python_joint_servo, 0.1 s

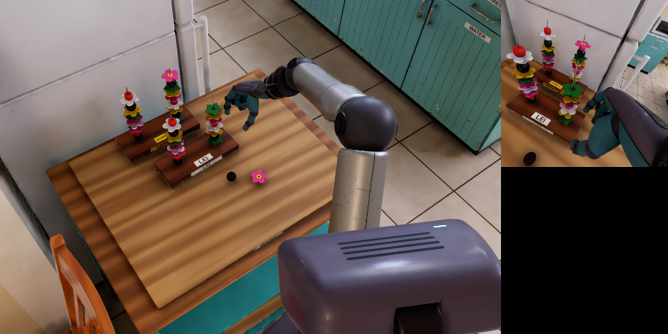R joints 40 44 17 77 40 46 -55, 637 -164 143, -2 38 -93, 99 14 4, 35, tips 15 12 125, 15 81 125, 7 43 73, -10 39 63, -22 39 58. Torso joints 665. Base. Camera -91 335 1141, 47 -35 -81, -58 -82 2
arm.servo_j([0.705, 0.762, 0.291, 1.342, 0.690, 0.805, -0.968])
arm.gripper.move(0.035)
arm.move_thumb(0.015, 0.012, 0.125)
arm.move_index(0.015, 0.081, 0.125)
arm.move_middle(0.007, 0.043, 0.073)
arm.move_ring(-0.010, 0.039, 0.063)
arm.move_little(-0.022, 0.039, 0.058)
torso.move(0.665)
base.move(0.000, 0.000, 0.000)

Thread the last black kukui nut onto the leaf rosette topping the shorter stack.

arm.servo_j([0.792, 0.747, 0.354, 1.509, 0.726, 0.761, -1.148])
arm.gripper.move(0.036)
arm.move_thumb(0.016, 0.011, 0.125)
arm.move_index(0.015, 0.082, 0.125)
arm.move_middle(0.007, 0.044, 0.073)
arm.move_ring(-0.010, 0.039, 0.065)
arm.move_little(-0.021, 0.039, 0.059)
